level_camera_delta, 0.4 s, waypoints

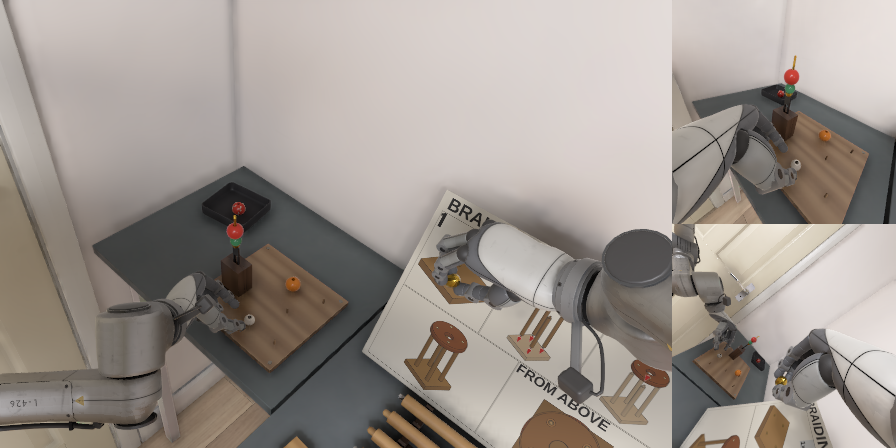R 194 467 432, -17 85 50, -74 -45 51, 8, tips 17 39 134, 25 64 135, 7 63 135, -11 47 60. L -94 694 538, 62 74 24, 36 0 -93, 15, tips 15 -29 134, 17 -73 135, 7 -47 80, -11 -43 71. Base. Camera 737, 7 67 74, 99 -10 0

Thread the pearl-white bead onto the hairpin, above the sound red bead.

R500500500500500500492t501507498i499494498m500498499r500500500 L511512505500500500501t500500500i500500500m500500500r500500501 B500500500
